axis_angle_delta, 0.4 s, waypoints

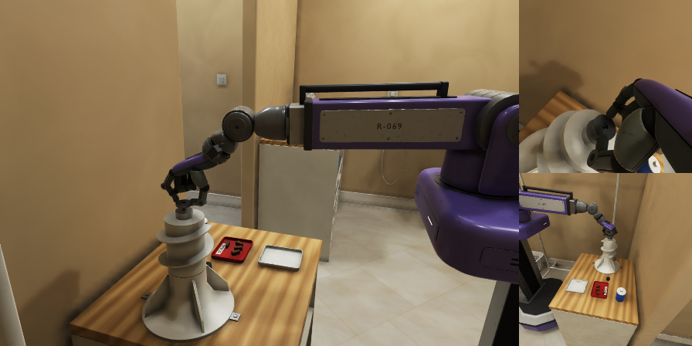R 661 114 284, 7 10 -99, 100 -1 7, 9, tips 17 26 104, 18 68 105, 6 32 73, -8 29 66, -17 31 58. Camera 303 723 584, 27 -91 -30, -96 -29 2

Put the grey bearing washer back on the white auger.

position: 0.0 -0.1 -0.3; gripper: 0.0; thumb: 0.1 0.4 -0.2; index: 0.0 -0.4 -0.1; middle: 0.0 0.0 0.0; ring: -0.1 0.0 -0.1; little: 0.1 0.0 0.1
